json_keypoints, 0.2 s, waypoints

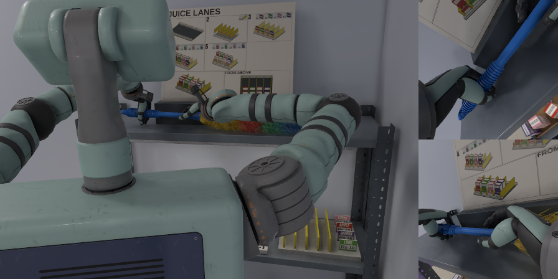R 606 -116 419, 42 79 -44, 90 -40 14, 23, tips 12 21 104, 17 58 105, 3 56 105. L 661 14 394, 17 14 -98, -92 37 -10, 0, tips 13 -35 103, 18 -46 104, 3 -46 104. Base. Camera -430 -94 648, 95 -9 -29, -11 -99 -4
{"right": {"points": [555.5, -211.2, 471.2, 587.0, -107.5, 415.5, 625.6, -124.8, 421.5], "thumb": [12.3, 21.5, 104.3], "index": [17.4, 57.8, 105.0], "middle": [3.4, 55.7, 105.2]}, "left": {"points": [640.9, -2.1, 511.6, 651.5, 17.9, 393.3, 669.9, 10.5, 395.4], "thumb": [12.6, -35.3, 102.9], "index": [18.0, -45.5, 103.8], "middle": [3.3, -45.6, 104.2]}, "base": [0.0, 0.0, 0.000]}

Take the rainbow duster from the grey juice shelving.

{"right": {"points": [557.6, -212.4, 470.2, 592.2, -109.9, 415.4, 623.6, -123.9, 420.1], "thumb": [12.3, 25.3, 104.2], "index": [17.4, 54.2, 105.0], "middle": [3.4, 51.1, 105.3]}, "left": {"points": [642.2, -2.8, 511.2, 652.7, 17.2, 392.9, 671.2, 9.8, 395.0], "thumb": [12.9, -38.9, 101.9], "index": [17.7, -42.2, 102.7], "middle": [3.3, -45.8, 104.3]}, "base": [0.1, 0.0, 0.000]}
